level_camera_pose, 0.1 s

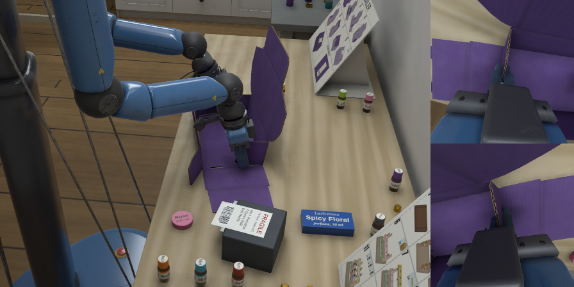R 89 831 1082, 21 98 2, 11 0 -99, 6. L 52 813 1319, 44 89 5, 9 0 -100, 7. Base. Camera 851, 1 58 81, 100 -2 0
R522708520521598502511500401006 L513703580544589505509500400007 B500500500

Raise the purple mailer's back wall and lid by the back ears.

R530709525521598503514500401000 L520706584544590505512500401006
